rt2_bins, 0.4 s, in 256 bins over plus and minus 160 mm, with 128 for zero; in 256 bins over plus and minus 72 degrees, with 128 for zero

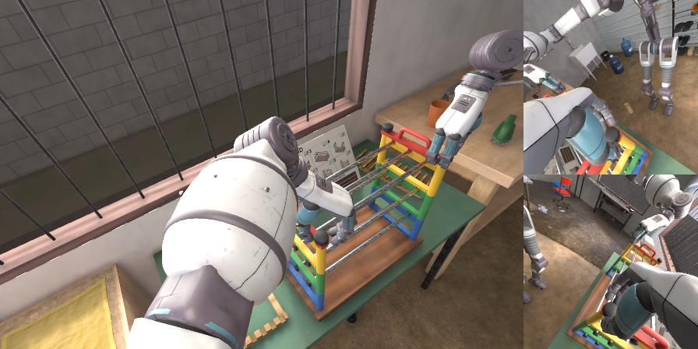R 623 -208 413, 1 -8 -100, -5 100 -8, 34, tips 21 30 153, 34 86 155, 9 85 154. L 625 212 413, 5 9 -99, 49 87 10, 34, tips 22 -31 153, 33 -85 154, 9 -85 155. Base. Camera 365 445 918, 68 -31 -67, -51 -85 -13

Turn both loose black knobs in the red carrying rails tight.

0 127 127 129 128 127 200 182 128 128 128 128 128 128 128 128 128 128 129 129 128 128 200 182 128 128 128 128 128 128 128 128 128 128 128 128
